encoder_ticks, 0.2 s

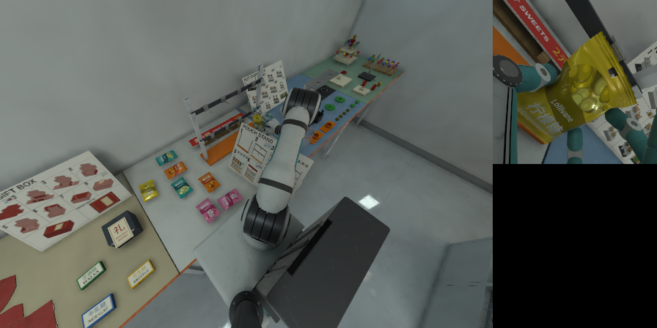R joints 64 59 93 107 65 -62, 544 -497 144, 97 -1 -25, -1 -100 0, 68, tips 0 -41 147, 110 -36 131, 24 34 147, -25 34 146, -111 -36 131. Torso joints 708. Base. Camera -6 134 864, 42 -39 -82, -68 -73 0
2777,2717,3103,3263,2789,1342,68,0,-41,147,110,-36,131,24,34,147,-25,34,146,-111,-36,131,708,0,0,2048

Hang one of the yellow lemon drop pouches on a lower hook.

2774,2723,3093,3265,2786,1346,67,0,-41,146,110,-36,131,25,34,146,-25,34,146,-111,-36,131,708,0,0,2048
